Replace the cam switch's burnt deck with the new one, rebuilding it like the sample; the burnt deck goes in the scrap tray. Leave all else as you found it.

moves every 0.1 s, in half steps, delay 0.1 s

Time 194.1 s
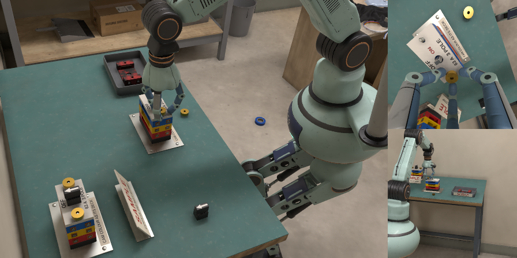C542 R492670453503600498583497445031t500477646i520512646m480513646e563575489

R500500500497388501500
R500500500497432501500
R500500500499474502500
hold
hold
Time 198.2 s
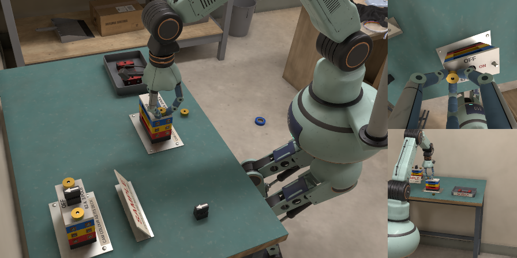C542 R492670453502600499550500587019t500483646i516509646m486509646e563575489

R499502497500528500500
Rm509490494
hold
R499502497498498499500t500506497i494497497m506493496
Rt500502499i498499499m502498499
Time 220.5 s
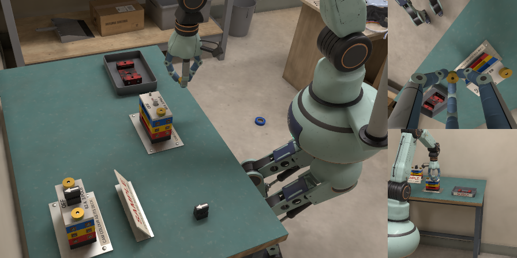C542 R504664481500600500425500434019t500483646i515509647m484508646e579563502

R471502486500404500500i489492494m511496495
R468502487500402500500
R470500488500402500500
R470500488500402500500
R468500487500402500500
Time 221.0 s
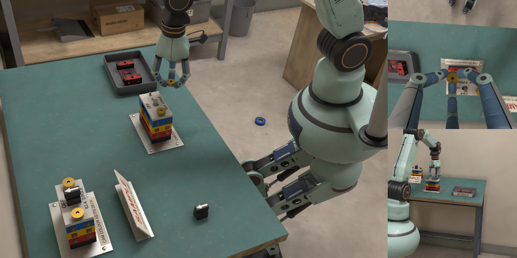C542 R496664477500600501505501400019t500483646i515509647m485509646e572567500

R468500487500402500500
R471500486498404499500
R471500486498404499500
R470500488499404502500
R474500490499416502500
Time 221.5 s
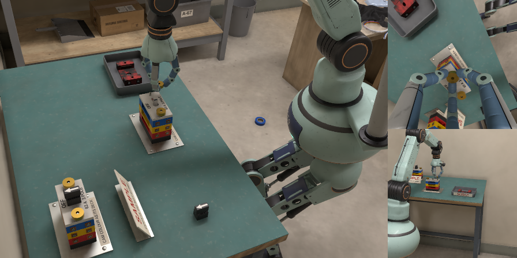C542 R488664474501600501582500442019t500483646i515509647m485509646e566572497

R479502492500434500500
R487506494500460500500
R495510497499480502500
R498508499499492502500
hold
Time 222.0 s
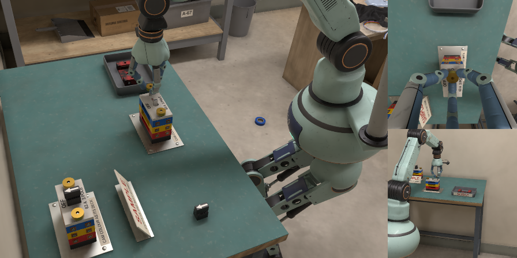C542 R483665472500600501600500491019t500483646i515509647m485509646e562575496

hold
hold
hold
R500504500
R500510500499500497500
R500512500
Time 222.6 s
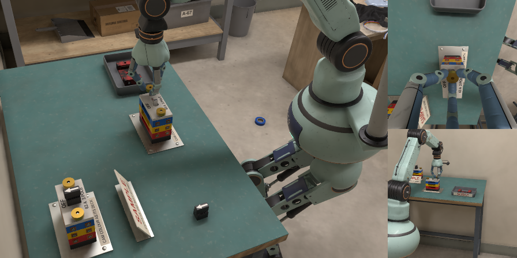C542 R483666472500600500600500492019t500483646i515509647m485509646e561575496

R500512500
R502510501
R503510499
R501508498
Rm509495495
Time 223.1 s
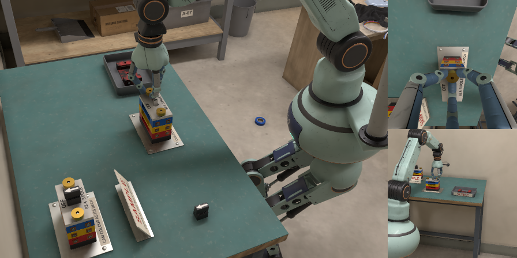C542 R483669472500600500600500492019t500482646i515508647m485508646e561576496

hold
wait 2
R501502498500548500500
R501502498500596500500
R503502499500616500500
R503502499501618498500i487494494m508496496
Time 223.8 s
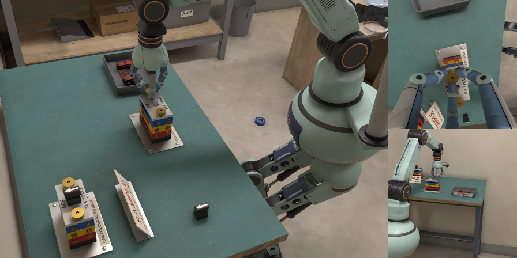C542 R483669472500600500586500449019t500482647i516508647m485508646e561576496

R501502498501616498500
R501502498501618498500
R503502499500618500500
R501502498500620500500
R501502498501618498500
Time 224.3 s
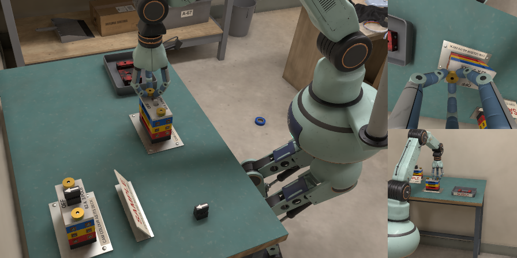C542 R483669472500600500508500400019t500482647i515508647m484508646e561576496

R501502498501618498500
R501502498500616500500
R501502498500618500500
R501502498501616498500
R501502498501614498500
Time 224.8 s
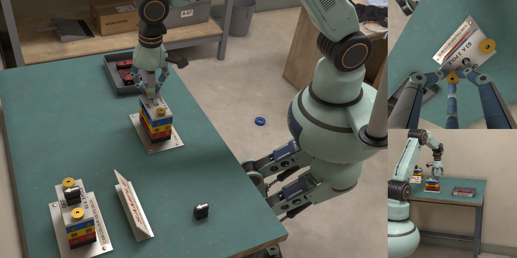C542 R483669472500600499415500447019t500482646i514508647m484509646e561576496

R501502498502616501500i489493494m510494495
R501502498502618501500
R500502500500616500500
R500502500500614500500
R500502500500614500500
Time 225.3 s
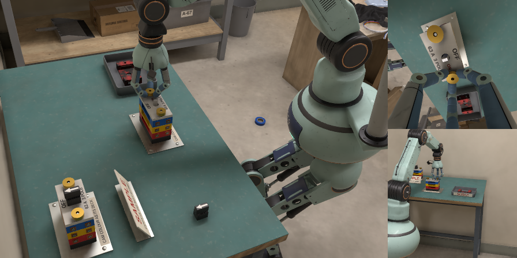C542 R483669472500600499413500550019t500483646i514509647m484509646e561576496

R501502498501616498500
R501502498501616498500
R500502500500616500500
R502502501502614501500
R503502499503616499500
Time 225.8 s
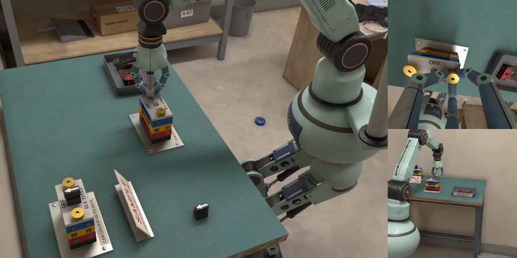C542 R483669472500600499502501600019t500483646i515509647m484509646e561576496

R501502498501616498500
R500502500500610500500
R502502501500570500500
hold
Rm508495496
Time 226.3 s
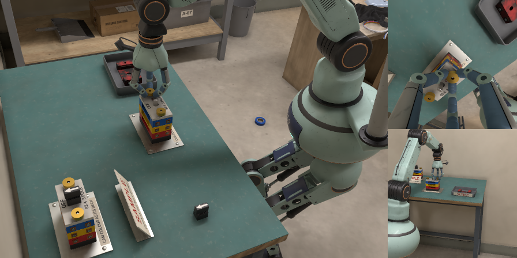C542 R483669472500600500582500557019t500483646i516508647m485508646e561576496

R501502498500500500500
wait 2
Rt500507497i490495495m506496497
Rt500502499i497498499m502499499
Rt500499500i501500500m499501500
Rt500497500i502501500m497502500
Rt500496500i503502500m496502500
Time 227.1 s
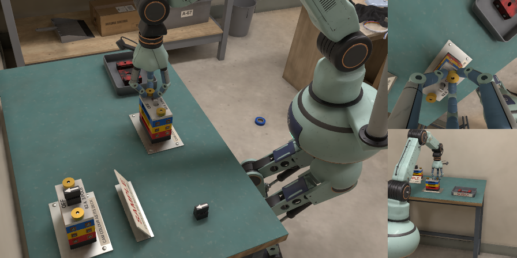C542 R483669472500600500583500555022t500481646i517509647m484509646e561576496

Rm497501500
Rm499500500
Rt500499500i502501500m499500501
R500500500500492500500t500499500i501501500m499501501
R500500500500452500500
R500500500500406500500t500499500m499501500
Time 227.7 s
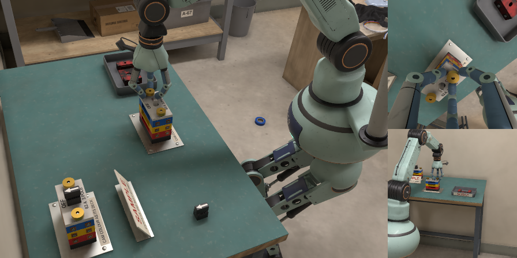C542 R483669472500600500582500557029t500477646i521511647m481511646e561576496

R500500500500386500500
R500500500500382500500
R499500502498382499500
R499500502498382499500
R500500500497382501500
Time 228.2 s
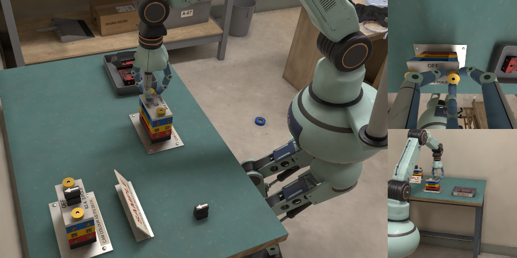C542 R483669472500600500497500600031t500476646i521511647m480512646e561576496

R500500500499384502500
R500498500500382500500
R500498500500380500500
R500500500498382499500
R500500500498384499500
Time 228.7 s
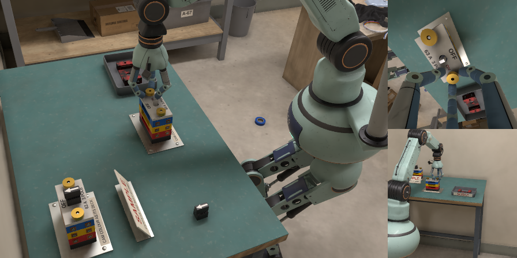C542 R483669472500600500405500533031t500476646i521511647m480512646e561576496

R500500500500382500500
R500500500499382502500
R500500500498382499500
R500500500498384499500
R500500500500380500500
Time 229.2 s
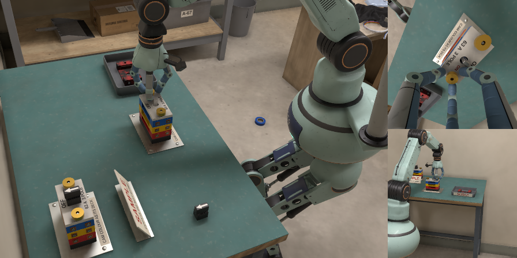C542 R483669472501600499420500440031t500476646i521511647m480512646e561576496

R502502501499382502500
R501500498499382502500
R500500500500382500500
R500500500500384500500
R500500500500382500500
